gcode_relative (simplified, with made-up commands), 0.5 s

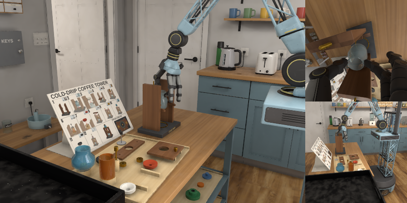R 684 2 1019, 27 3 -96, -90 37 -24, 44, tips 0 -36 176, 30 95 176, 0 31 178, -30 98 175. Camera 104 1268 1358, 43 -86 -28, -89 -45 1

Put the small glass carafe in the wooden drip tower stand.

G91 G1 X0.3 Y0.5 Z-65.0 A0.0 B0.0 C0.0 S29.4
